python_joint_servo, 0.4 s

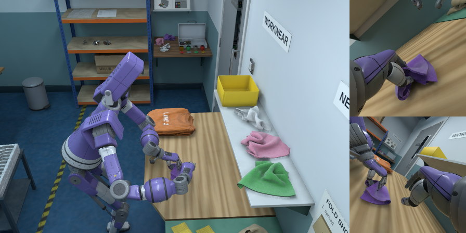R joints 49 56 -19 87 126 -65 -76, 504 -241 932, 20 54 -82, 28 77 57, 30, tips 15 24 124, 21 69 125, 4 69 125, -13 70 121. L joints 66 10 -82 106 -14 -94 81, 452 -86 813, 30 0 -95, -95 0 -30, 6, tips 17 -34 124, 22 -55 127, 8 -55 126, -13 -48 122. Torso joints 420. Base. Camera 362 -1475 2141, 5 83 -56, 100 -5 1
right.servo_j([0.856, 0.975, -0.324, 1.516, 2.198, -1.141, -1.324])
right.gripper.move(0.030)
right.move_thumb(0.015, 0.024, 0.124)
right.move_index(0.021, 0.069, 0.125)
right.move_middle(0.004, 0.069, 0.125)
right.move_ring(-0.013, 0.070, 0.121)
left.servo_j([1.145, 0.170, -1.434, 1.853, -0.252, -1.640, 1.412])
left.gripper.move(0.006)
left.move_thumb(0.017, -0.034, 0.124)
left.move_index(0.022, -0.055, 0.127)
left.move_middle(0.008, -0.055, 0.126)
left.move_ring(-0.013, -0.048, 0.122)
torso.move(0.420)
base.move(0.000, 0.000, 0.000)

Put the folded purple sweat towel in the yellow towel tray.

right.servo_j([0.855, 0.976, -0.324, 1.518, 2.198, -1.141, -1.323])
right.gripper.move(0.031)
left.servo_j([1.183, 0.178, -1.464, 1.915, -0.323, -1.691, 1.419])
left.gripper.move(0.000)
left.move_thumb(0.021, -0.076, 0.102)
left.move_index(0.019, -0.028, 0.113)
left.move_middle(0.005, -0.041, 0.119)
left.move_ring(-0.012, -0.048, 0.122)
